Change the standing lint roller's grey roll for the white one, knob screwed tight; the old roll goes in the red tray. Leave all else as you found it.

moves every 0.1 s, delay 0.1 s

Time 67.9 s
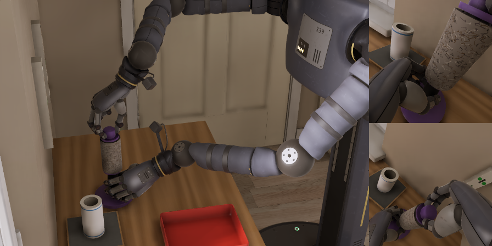C531 R450707579500600501417501445022t512529623i524565625m505566625r490542556l478542551e487650671 L449749579429556543552501585021t517472624i523438625m504434625r488437621l473439609e567706547

R496500500499458500500t504531487m500486494r500501499 Lt498461482i497518493m500512496
R496500500499460500500
R496500499499462500500 Lt498462482i497517493
R496500499499462500500
R496500499500461500500
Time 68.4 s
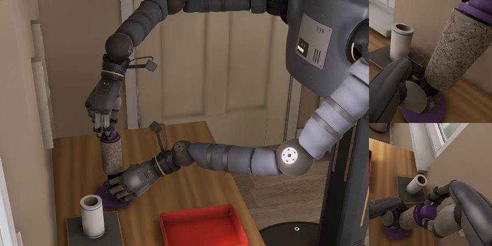C531 R450707579500600501468501405022t513529623i524565625m506566624r490543556l478542551e488651675 L449749579429556543552501585021t516472624i522438625m504434625r487437621l472438609e567706547

R496499498499460500500t504531487
R495500498499460500500e502516465
R496500499500461500500e503511456
R497500499500461500500e506500449
R498500498499470500500
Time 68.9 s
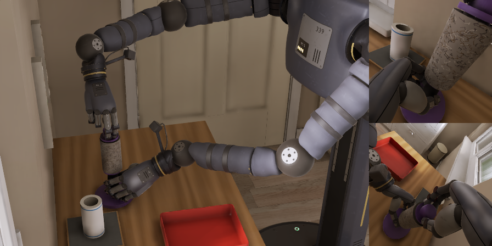C531 R449707579499600501539501408022t515529623i525566625m506566624r490543556l478542551e488659660 L449749579429556543552501585022t516472624i522438625m504434625r487437621l472438609e567706547

R498500498500485500500
hold
hold
hold
R498500498500502500500t501516495i498491498m500493498
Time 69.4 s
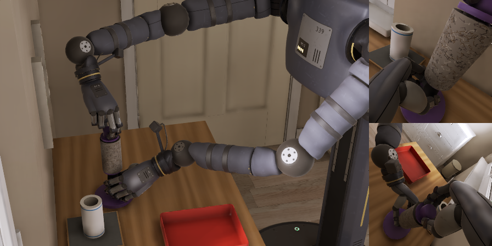C531 R449707579499600500557500418022t515529623i525566625m506566624r490543556l478542551e490657649 L449749579429556543552501585022t516472624i522438625m504434625r487437621l472438609e567706547

R498500498499505500500t500501500i500499500m500499500
R498500499499512499500t500499500i500501500m500501500
R498500499500519499500t500498500i500503500m500503500
R498501499500530500500t500497500i500504500m500504500
R499501499500538500500t500494500i500506500m500506500r500499502l500499501e497500545 L500507497500499499500
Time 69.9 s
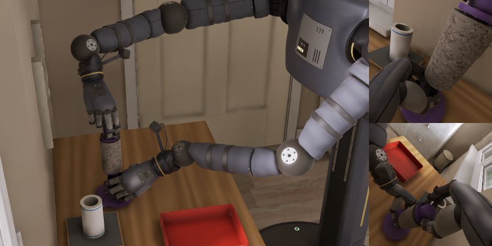C531 R449707579500600500537500407028t515525624i525569625m506569625r490543556l478542551e489659656 L449749579429555543552501585022t516472624i522438625m504434625r487437621l472438609e567706547

R500500499499540500500t500494500i499504500m500503500r500497503l501497503
R500500499499540500500t500496500i499502500m500502500r500498506l501498505 Lt498462482i499519492r501503500
R501501499500539499500r500499504
R501501498500539499500t501500500l500500502
R500501498499539499500r500500502l500500503
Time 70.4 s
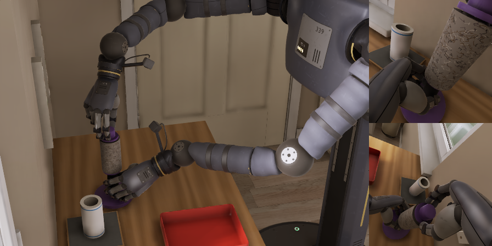C531 R449707579500600501466500406038t514520624i524573625m506573625r490541561l479539555e488657674 L449749579429556543552501586021t516472624i523438625m504434625r488437621l473438609e567706548

R499501499499540500500
R499501499500544500500r500500502
R499500498500547499500r500500502l501500502
R499501498500551499500r500500502
R499501498500555500500r500500502
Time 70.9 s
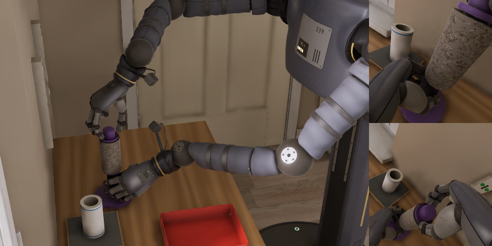C531 R449707579500600499409500459038t515520624i524573625m506573625r490541564l479539559e488654671 L449749579429556543552501586021t516472624i523438625m504433625r488437621l473438609e566706548

R499501498501557500500e505503450
R499501498501557499500
R499501499501557499500e513501441
R500502499501557499500
R500501499501549499500
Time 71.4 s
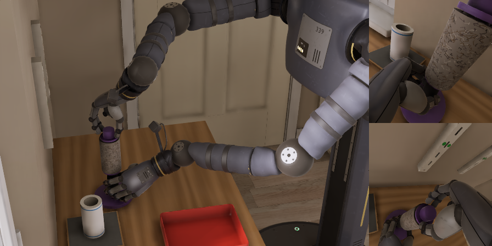C531 R449707579499600499418500557038t515520624i524573625m506573625r490541565l479539559e491656645 L448749579429556543552501586021t516472624i523438625m504433625r488437621l472438609e566706548

R501502499501538499500
R499501500500532500500
R499501500500528500500
R500501499500516500500
R500501499501505500500
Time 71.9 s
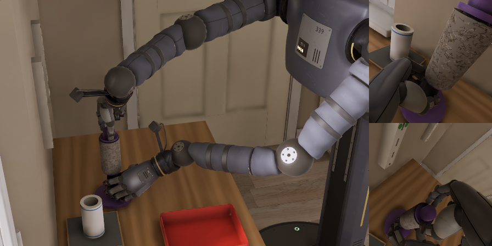C531 R449707578500600499469500595038t515520624i524573625m506573625r490541565l479539559e502655621 L448749579429556543552501586021t516472624i523438625m504433625r488437621l472438609e566706548

Lt498462483i497518493m501512496r501504499l499501500
hold
Rt500504500i500496500m500496500
hold
R499501500500499500500i500496500m500495500
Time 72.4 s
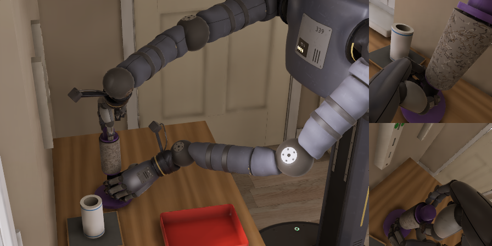C531 R449707578499600500470500596033t515523624i524571625m506570625r490541565l479539559e504655619 L449749579429556543552501586022t516472624i522438625m504433625r488437621l473438609e567706548

R499501501500498500500t500503500i500496500m500496500
R499501501500497500500i500496500m500496500e494498507
R499501500500496499500t500503500e495495507
R499500499500493499500t500499500i500501500m501500500e493495509
R499500499500488500500t501515496i499493498m500493497r500500499l500500499
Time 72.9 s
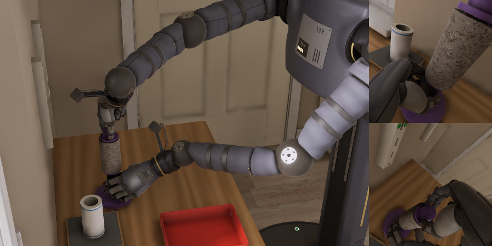C531 R449707579500600500465500594027t516525624i524567625m506567625r490541565l479539559e502654621 L449749579429556543552501586022t516472624i522438625m504433625r488437621l473438609e567706548

R499501499500481500500t502529490i498485496m499486494r500500497l500500497
R499501500500468500500t503535486i498482494m499482492
R499500500500458500500t502531488i498484495m500484493r500500497e478493546
R499500501500451500500t502529489m500484494r500500497l501501498
R499501501500448499500t501526491i498487496m500487495l501501498
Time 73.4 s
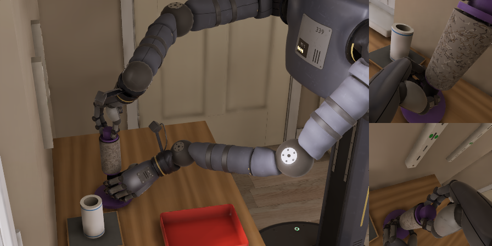C531 R449707579499600500421499562022t516528624i524565625m506565625r490540562l479539557e493653637 L449749579429556543552501586022t516472624i522438625m504433625r488437621l473438609e567706548

R499501501500446499500t501521493i498490497m499489496r500500497l501501498
R499501501500445500500t499515496i498493498m500492497l500500498
R499501501500445500500t499510498i499495499m500494499r500501497l500500498
R499501502500446500500t498507499i499496499m500496499l500500498
R499501502500450500500t497505499r500501498l500501498
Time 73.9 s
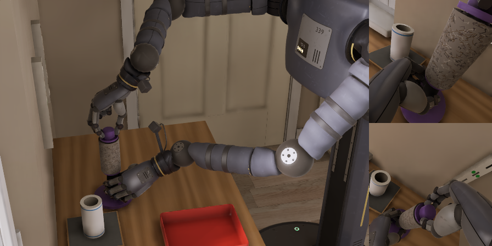C531 R449707579500600500409500458024t517528624i524567625m506566626r490541558l479540553e487652668 L448749579429556542552501586022t516472624i522437625m504433625r488437621l473438609e566706548

R499501502500455500500t497504499i499496499m500496498r500501499e501500524
R498501502500458499500t497503499i499495499m500495498
R498501502499460499500t498505499i499494499m500493498
R497501501499461499500t498509498i499491498m500491497r499501500
R497501501500460500500t499511497m500490497l500501500
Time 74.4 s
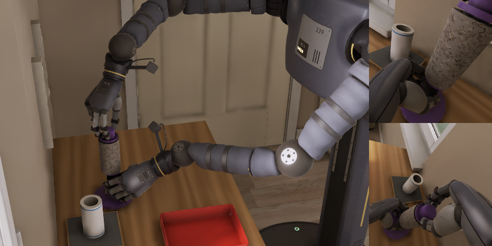C531 R449707579500600500458500409024t516528624i524567626m506568626r490542557l478541552e488653675 L448749578429556542552501586022t516472624i522437625m504433625r488437621l473438609e566706547

R498501501500459500500t499510497r500501499
R497501502500459500500t498508498i499493498m500493498r500501499
R497501502500459499500t498507498l500500499
R497501501500460499500t498506498
R497502501500463499500
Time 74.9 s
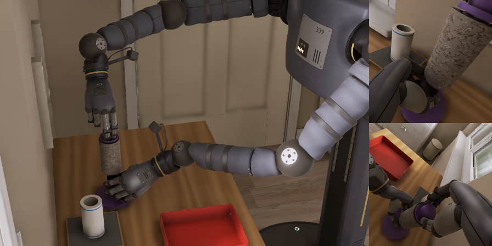C531 R449707579499600500532500405024t516528624i524567626m506567626r490543556l478542551e488658663 L449749578429556542552501586022t516472624i522437625m504433625r488437621l473438609e567706547

R498501501500477500500m500492497
R498501501501492500500t499510498i499492498m500491497
R497501502t499514497i499492498m500490497
Rt499515496i498491498m500490496
Rt499510497i499493498m500492497
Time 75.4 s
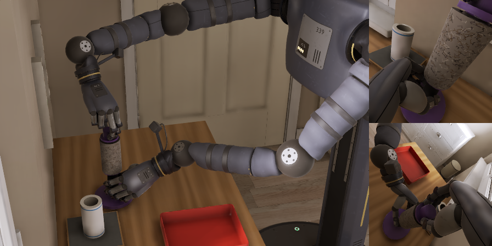C531 R449707579499600500557500418023t516528624i524566625m507567626r490543556l478542551e490657649 L449749579429556542552501586022t516472624i522438625m504433625r488437621l473438609e567706547

R498501501500502499500t500503499i500497499m500497499
R498501502500505499500t500499500i500501500m500501500
R498501502500512499500t500498500i500502500m500502500
R498501501500520500500t500496500i500503500m500503500
R498501501500530500500t500495500i500504500m500503500e495502539
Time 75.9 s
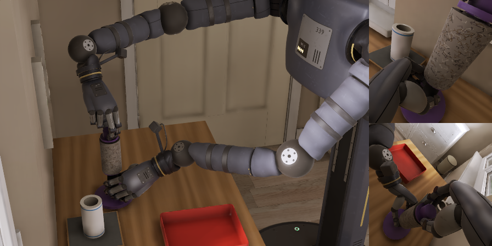C531 R449707579500600500546500411028t516526624i525569626m507570626r490543556l478542551e489658653 L449749579429556542552501586022t515472624i522438625m504433625r488436621l473438609e567706547

R498502500500538499500t500495500i499505500m499504499r500498503l501498504
R499501500500541499500m499503499r500499503l500499503
R500501499500541499500r500498506l501498506
R501500499499540500500m501500500r500499504
R501501498499540500500i500499500m500499500l500500503
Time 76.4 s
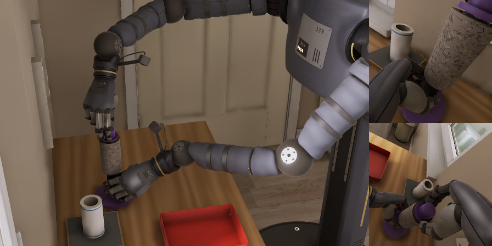C531 R449707580499600500472500404038t515521624i524574626m506574625r490541562l478539556e488656674 L448749579429556543552501586022t515472624i522437625m504433625r488436621l473438609e566706548

R500500498499540499500m500499500r500500502l500500502
R499500498500541499500r500500502
R499501499500544500500r500500502
R499501499500547500500r500500502l501500501
R499500498500551500500l501500501
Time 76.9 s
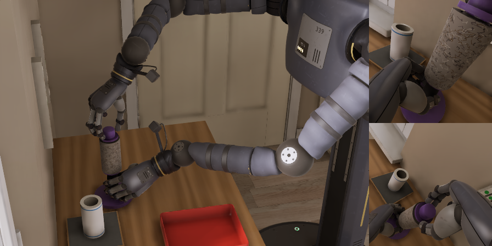C531 R449707579500600500417500444037t516521624i524573626m506574625r490541564l478539558e488653673 L448749579429556543552501586022t515472624i522437625m504433625r488436621l473438609e567706548

R499501498500555499500e501499455
R499501498500557499500r500499501
R499500498501557500500 Li498520492r500503499
R499501498501557499500
R499502499501556499500
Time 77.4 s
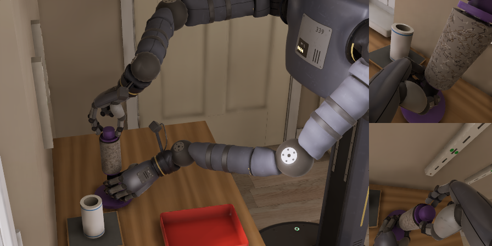C531 R449706579499600499409500541037t516521624i524573626m506574625r490540566l479539559e489654651 L448749579429556543552501586022t515472624i521437625m504433625r488436621l472438609e567706548

R500502499501548499500e520499447
R501502499501538499500
R499500499500533500500
R500502500500527500500
R500501500500514500500
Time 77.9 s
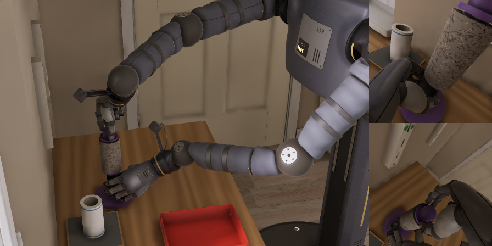C531 R449707579499600499464500593037t516521624i524573626m506573625r490540566l479539559e499655625 L448749579429556543552501586022t515472624i520437625m504433625r488436621l472439609e566706548

hold
hold
hold
hold
R499501498t499501500i500497500m500498500
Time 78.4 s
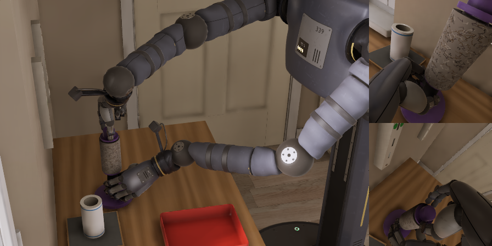C531 R449707579499600499470500595037t516521624i524573626m506573625r490540566l479539559e502654620 L449749579429556543552501586022t515472624i520437625m504433625r488436621l472439609e567706548

Rt499504500i500494500m500495500
R499501498501498499500m500495500
R499501498501497499500t500504500i500495500m500495500
R499501499500496500500t500503501i500499500m500496500
R499501499499493500500t500503501m500499500
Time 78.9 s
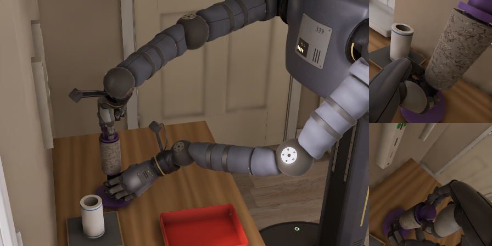C531 R449707578500600500468500595028t515525624i524568626m506569626r490540566l479539559e503654619 L449749579429556543552501586022t515472624i520437625m504433625r488436621l472439609e567706548

R499501499500488500500t500502499i499496499m500497499e488498517
R499501499500482500500t501511496i499492498m500493497r500501498l500500498
R499501499500470500500t502518494i498488497m500489496r500500497
R499501499500459500500t502519494i499488497m500489496r500500497l501500497
R500500500500452500500t502520493i499488496m500488495r500500497
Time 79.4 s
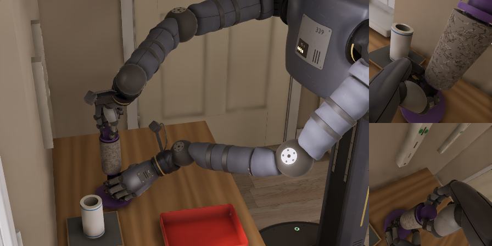C531 R449707578500600500435500576023t516529623i523566625m506567625r490540564l479539558e496654631 L449749579429556543552501585022t515472624i520437625m504433625r488436621l472439609e566707548

R500500500500448500500t501520494i499489497m500490496r500500497l501501498e483495554
R499500500500446499500t500512497i499494498m500494498r500500497l500500498
R499500500500446499500t499511497r500500497l500500498e491494553
R499500500500446500500l500500498
R499500500500446500500t500513496r500501497l500501498
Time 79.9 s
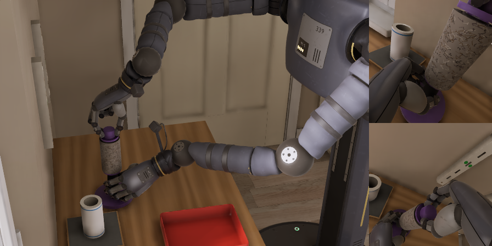C531 R450707578500600500401500489023t516528624i524565625m506567625r490540560l479540554e488652658 L449749579429556543552501586022t515472624i520437625m504433625r488436621l472439609e567706548

R498500500499449499500t500514496i498493498l500501498e500497536
R498500501499454499500t500515496i498492498m500493498 Lt499462483r501502500
R498500500499458500500t500516495i498491497m500492497r499501499l500501499e501496516
R497500500500461500500t499516495l500501499
R497500500500463500500r500501499
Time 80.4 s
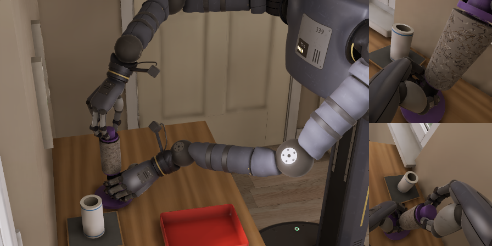C531 R450707579499600500451500413023t517529624i524566625m506567625r490541557l478541551e488651675 L449749579429556542552501586022t515472624i520437625m504433625r488436621l472439609e567706548

R497500500500463499500r500501499
R497500500500461499500t499517495m499491497r500502499
R496500500500460499500
R496500500500460499500e504517465
R496500499500461499500
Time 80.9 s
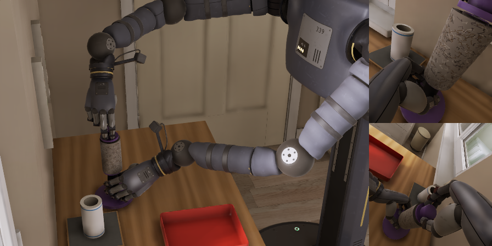C531 R449707579499600500520500402022t517529624i523566625m506567625r490543556l478542551e488659665 L449749579429556542552501586022t515472624i520437625m504433625r488436621l472439609e567706548

R497501499501462499500t497516495
R498501499501472499500
R499501499500487499500
Lt500462482i500521491m500513495r500504499l499499501
hold
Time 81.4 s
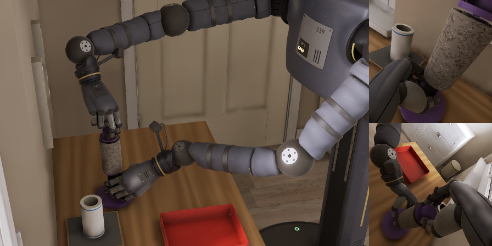C531 R449707579499600499557500418022t517529624i523566625m506567625r490543556l478542551e490658649 L449749579429556543552501586021t515472624i520437625m505433625r488435621l472439609e567706548

Rt496514496i499491498m500492497
R498501499501502499500t498507498i500495499m500496499 Lt500461481
R498501499501504499500t501500500i500501500m500500501
R499501499501509499500t500499500i500502500m500502500
R499501499500516499500t500497500i499503500m500503500
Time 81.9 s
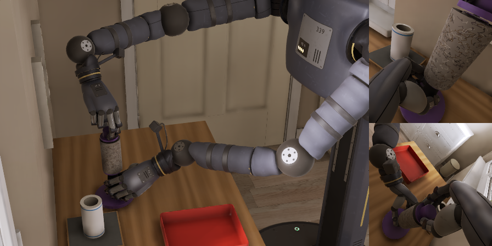C531 R449706579499600500552500414026t517527624i524568625m506568626r490543556l478542551e490658652 L449749579429556543552501586021t515472624i522438625m504433625r488435621l473439609e567706548

R498501499500526499500t499497500i499503500m500504499
R499501500500535499500t499495500i499504500m500504500r500498502l500499502
R500501500500540499500t499496500r500499504l500499503e498498542
R501501499499541499500i500502500r500498507l501497504
R501501498499541499500t499498500m501501500l501499505 Lt501460481m501514495l497499500
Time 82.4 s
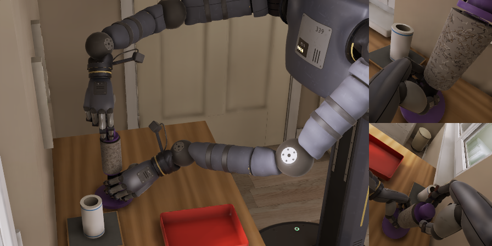C531 R449707579499600500499500400036t516522624i523573625m506573625r490542559l478541553e488660668 L449749579429556543552501586021t515471624i522438625m504433625r488435621l473439609e567706548

R501501498500540499500r500500504
R500501499500539499500r500500502l500500503
R500501499500540500500r500500502
R499500499500543500500l500500502
R499500498499546500500r500499501
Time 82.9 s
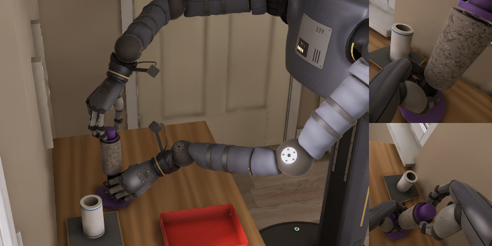C531 R449707579500600500432500427038t515521624i523573625m507573625r490541565l478539558e488655675 L449749579429556543552501586021t515471624i522438625m505433625r488435621l473439609e567706548

R499501498500549500500r500499501
R499502498500553499500
R498501498500556499500
R499501498501558500500
R499501498501558500500e512500440
